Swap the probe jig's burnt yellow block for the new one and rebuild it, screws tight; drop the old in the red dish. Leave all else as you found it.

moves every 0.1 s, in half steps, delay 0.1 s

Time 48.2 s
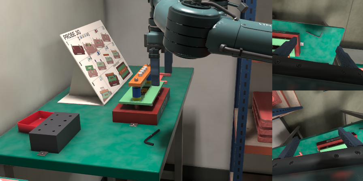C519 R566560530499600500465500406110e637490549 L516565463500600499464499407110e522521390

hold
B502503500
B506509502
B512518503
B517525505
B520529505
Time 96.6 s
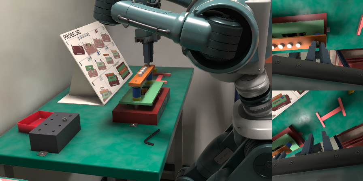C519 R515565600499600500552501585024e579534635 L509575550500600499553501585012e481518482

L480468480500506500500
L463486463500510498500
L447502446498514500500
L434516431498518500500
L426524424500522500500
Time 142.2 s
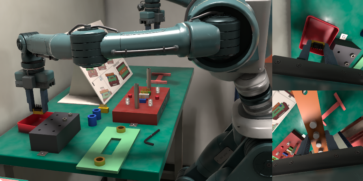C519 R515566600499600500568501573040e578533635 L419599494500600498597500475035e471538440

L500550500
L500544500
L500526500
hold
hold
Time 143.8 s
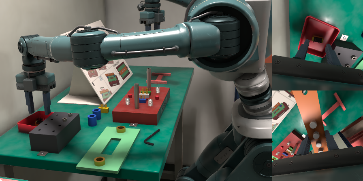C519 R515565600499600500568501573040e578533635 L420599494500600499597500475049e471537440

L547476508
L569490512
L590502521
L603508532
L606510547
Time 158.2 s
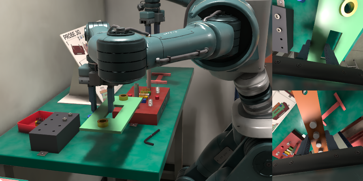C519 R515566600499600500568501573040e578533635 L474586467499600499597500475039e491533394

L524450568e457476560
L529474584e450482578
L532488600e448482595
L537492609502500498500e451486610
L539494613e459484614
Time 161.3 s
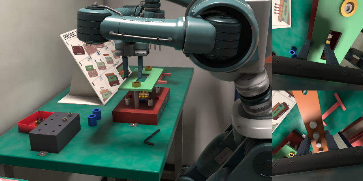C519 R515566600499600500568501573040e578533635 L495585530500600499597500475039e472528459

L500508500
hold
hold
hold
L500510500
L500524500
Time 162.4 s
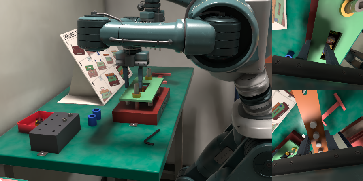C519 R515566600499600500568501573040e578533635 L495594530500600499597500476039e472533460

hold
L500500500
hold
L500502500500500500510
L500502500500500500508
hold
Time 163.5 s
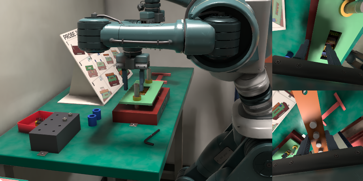C519 R515566600499600500568501573040e578533635 L495595530499600498597500476047e472533460

L468476479
L445496462
L424512448
L409524437
L404528434500502500500
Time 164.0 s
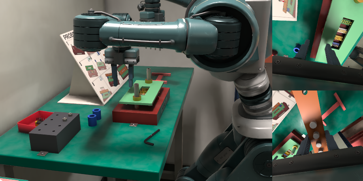C519 R515566600499600500568501573040e578533635 L484590522500600498597500476044e471531449

L415528441
L432528453
L460530471
L483530487e501506490
L494518497
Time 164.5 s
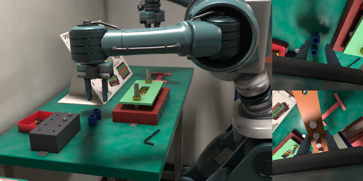C519 R515565600499600500568501573040e578533635 L464598508500600499597499475044e471535435

hold
hold
L502500500
hold
hold
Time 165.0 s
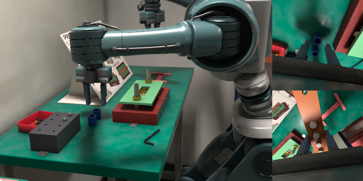C519 R515566600499600500568501573040e578533635 L464600508500600499597500475044e471535435

L500514500
L500528500
L500532502
L500530502
L500532500
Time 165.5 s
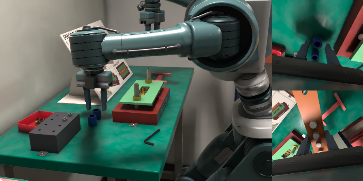C519 R515565600499600500568501573040e578533635 L464606508500600499597499475044e471538436

L498530498
L498518500
hold
hold
hold
L500500500500500500460
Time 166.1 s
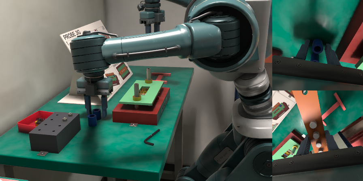C519 R515565600499600500568501573040e578533635 L463610508500600499597500475044e471541436

L500500500500500500460
L500500500500500500460
hold
hold
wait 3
L502478502
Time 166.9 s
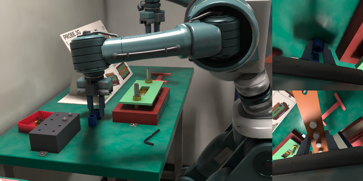C519 R515565600499600500568501573040e578533635 L463610508500600499597500475027e471541436

L508456505
L526444524
L546444542
L565442559
L574440566
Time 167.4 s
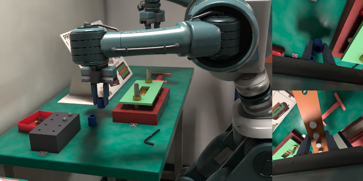C519 R515565600499600500568500573040e578533635 L469600513500600499597500475027e471536440

L580440572
L582442574
L582444574
L580446574
L580450574502500498500
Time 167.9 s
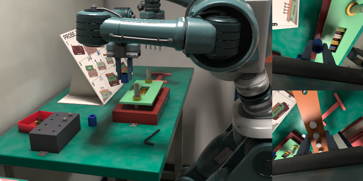C519 R515566600499600500568500573040e578533635 L489584532499600498597500475027e472528460

L578458570
L565474557
L550490544
L528506526
L513518511
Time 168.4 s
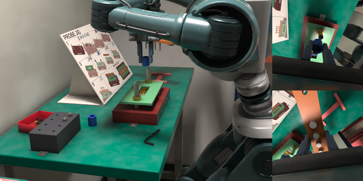C519 R515566600499600500568501573040e578533635 L507575549500600498597500475027e479523480

L502516502
hold
L500502500
hold
hold
L500504500
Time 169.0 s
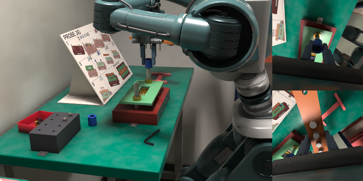C519 R515565600499600500568501573040e578533635 L509578550500600499597500475027e480524482

L500508500
L500510500
L500510500
L500510500
L500510500
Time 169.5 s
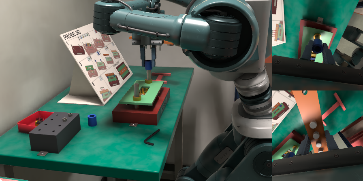C519 R515565600499600500568501573040e578533635 L509580550500600499597500475027e480525482

L500510500
L500510500
L500508500
L500508500
L500506500
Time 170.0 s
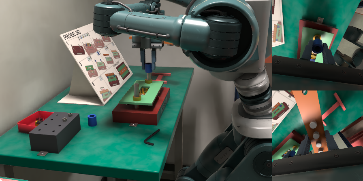C519 R515565600499600500568501573040e578533635 L509583550500600499597500475027e479526482

hold
hold
L500514500
L500526500
L500532500
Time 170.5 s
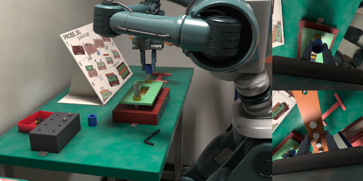C519 R515565600499600500568501573040e578533635 L509584550500600499597500475027e479527482

L500530500
L500520500
hold
hold
L500502500500500500515
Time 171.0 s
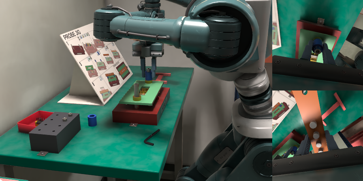C519 R515565600499600500568501573040e578533635 L509590550500600499597500475027e479530482

hold
hold
hold
L500486500
L500464500
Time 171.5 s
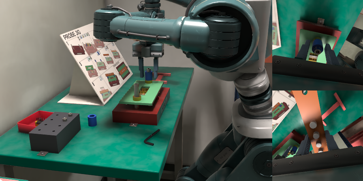C519 R515566600499600500568501573040e578533635 L509590550500600499597500475042e479530482

L500448498
L498444496
L489454489500500500503
L478472478
L465496461
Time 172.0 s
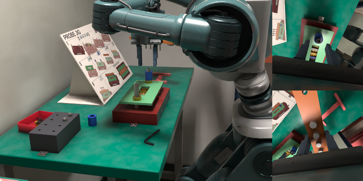C519 R515566600499600500568501573040e578533635 L507578549500600499597500475045e479524481

L449514444
L436526429
L427530422
L425532418e480508407
L423532416498500500500e486510405
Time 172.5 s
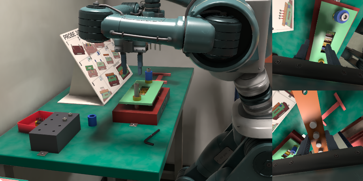C519 R515566600499600500568501573040e578533635 L492583531500600499597500475045e472527462

L423532416
L423534414
L425532416
L425532416498500502500
L429530422
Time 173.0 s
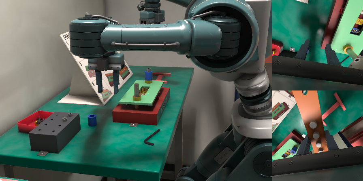C519 R515565600499600500568501573040e578533635 L470593506500600499597499475045e472532433

L440528435
L460528455
L478528478
L491522491
L498512498
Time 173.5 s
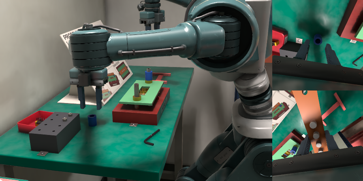C519 R515565600499600500568501573040e578533635 L461599496500600498597499475045e474535424

hold
hold
hold
L502512500
L502526498
L502532498
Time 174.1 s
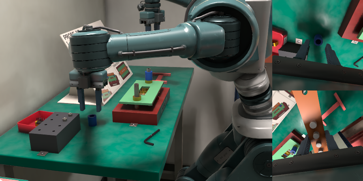C519 R515565600499600500568501573040e578533635 L461601496500600498597500475045e474536424

L502532498
L502532500
L502528500
L502518500
L500506500
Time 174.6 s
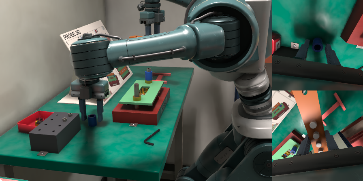C519 R515565600499600500568501573040e578533635 L461609496500600498597499475045e474541424

hold
hold
L500500500500500500460
L500500500500500500460
L500500500500500500460
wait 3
L500500500500500500461
